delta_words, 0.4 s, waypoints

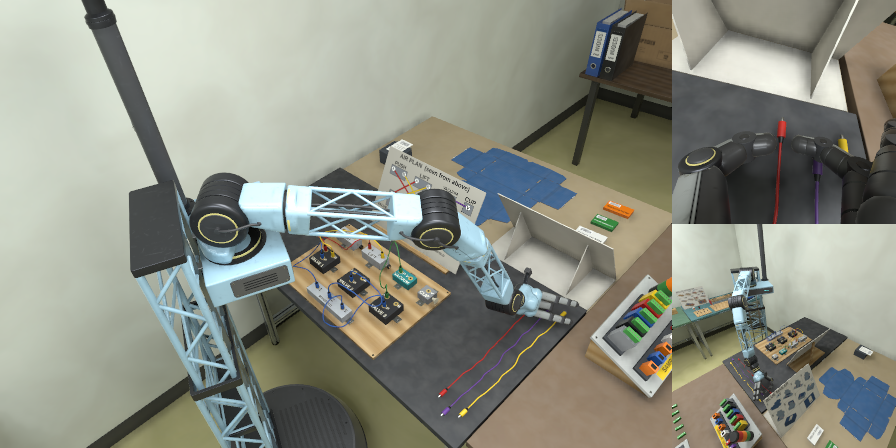R 533 1368 1097, 59 64 50, 73 -14 -67, 17, tips 0 -21 158, 30 125 157, 0 19 160, -30 125 157. Camera 1393, -7 66 75, 99 11 0

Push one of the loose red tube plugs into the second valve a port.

R left 1 down 2 away 1 tipaway 0 close 1t500500500i500500500m500501500r500500500
